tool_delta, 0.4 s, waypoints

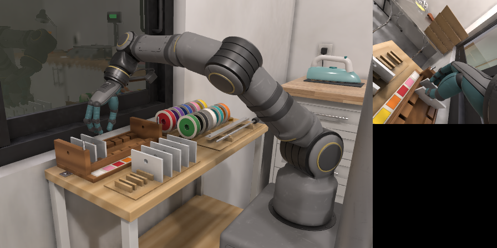R -196 236 705, -2 100 0, -61 -1 -79, 19, tips 13 24 104, 17 54 106, 4 57 105. Base. Camera 322, 1 30 95, 100 -2 0

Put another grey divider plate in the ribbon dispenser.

R615480504495503495499t500500500i500500500m500498500 B500500500
